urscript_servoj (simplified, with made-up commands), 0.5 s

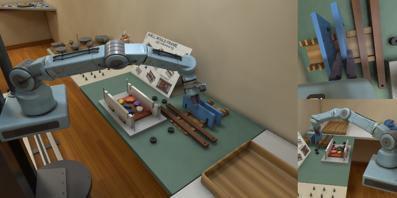R joints 24 72 30 45 -83 76 -114, 764 -271 87, 11 -48 -87, -97 -23 0, 11. Torso joints 509. Base. Camera 265 -961 657, 29 78 -55, 94 -35 0
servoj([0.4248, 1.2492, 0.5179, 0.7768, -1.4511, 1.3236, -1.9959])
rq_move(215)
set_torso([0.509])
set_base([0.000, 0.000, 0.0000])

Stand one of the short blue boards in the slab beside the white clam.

servoj([0.4394, 1.0702, 0.4987, 0.9445, -1.4542, 1.5526, -1.7816])
rq_move(253)
set_base([0.000, 0.000, 0.0001])
